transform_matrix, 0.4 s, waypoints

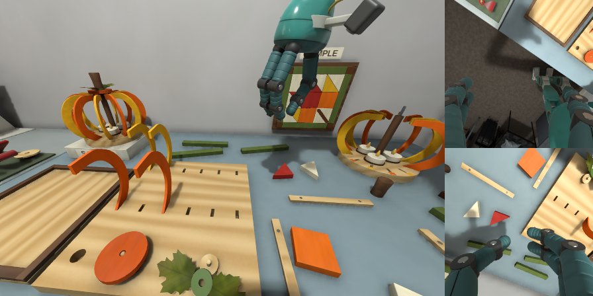R 387 -256 169, 5 3 -100, -7 100 2, 23, tips 0 -21 146, 12 20 147, -12 20 147. L 299 370 316, 0 0 -100, 0 -100 0, 126, tips 0 75 145, 12 -74 147, -12 -74 147. Base. Head -25 29. Camera 190 -39 234, 79 -37 -48, -43 -90 0
right matrix: -0.996 -0.067 0.053 0.387 -0.066 0.997 0.028 -0.256 -0.055 0.024 -0.998 0.169; gripper: 0.023; thumb: 0.000 -0.021 0.146; index: 0.012 0.020 0.147; middle: -0.012 0.020 0.147
left matrix: 1.000 0.002 0.004 0.299 0.002 -1.000 0.000 0.370 0.004 0.000 -1.000 0.316; gripper: 0.126; thumb: 0.000 0.075 0.145; index: 0.012 -0.074 0.147; middle: -0.012 -0.074 0.147
base: 0.000 0.000 0.000
head: -0.441 0.499

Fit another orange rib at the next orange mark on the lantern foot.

right matrix: -0.949 0.310 0.053 0.396 0.311 0.951 -0.005 -0.102 -0.052 0.011 -0.999 0.170
left matrix: 1.000 0.003 0.004 0.299 0.003 -1.000 -0.002 0.371 0.004 0.002 -1.000 0.316
